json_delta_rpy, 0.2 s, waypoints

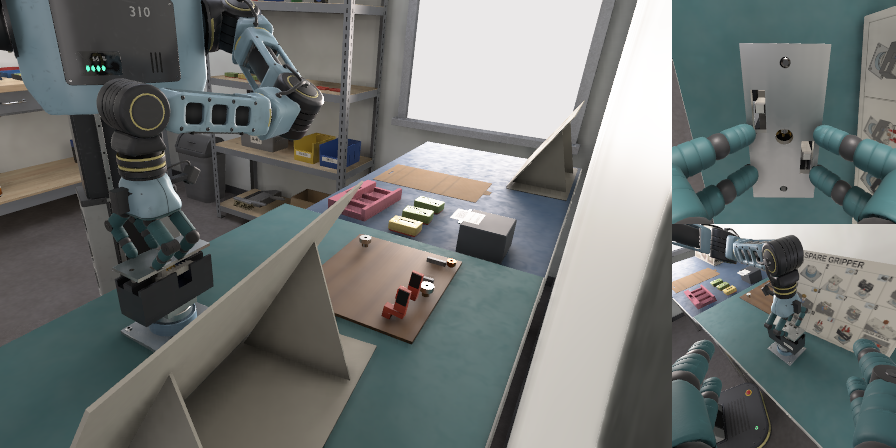R 325 -302 352, 30 83 -48, 93 -37 -6, 112, tips 19 -66 131, 19 66 131, -19 66 131, -19 -66 131. L 423 -52 126, 0 0 -100, 91 42 0, 40, tips 19 28 113, 19 -28 114, -19 -28 114, -19 28 114. Base. Camera 1032 -160 460, -74 52 -42, 56 83 4

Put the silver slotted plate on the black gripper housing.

{"right": {"position": {"x": -0.1, "y": -0.2, "z": -0.1}, "rotation": {"roll": 0.1, "pitch": 0.0, "yaw": 0.0}}, "left": {"position": {"x": 0.6, "y": -0.2, "z": -6.5}, "grip": 0.23, "thumb": {"thumb_x": 0.0, "thumb_y": -16.0, "thumb_z": -8.0}, "index": {"index_x": 0.0, "index_y": 24.9, "index_z": -14.3}, "middle": {"middle_x": 0.0, "middle_y": 25.0, "middle_z": -14.4}, "ring": {"ring_x": 0.0, "ring_y": -24.9, "ring_z": -14.1}}}
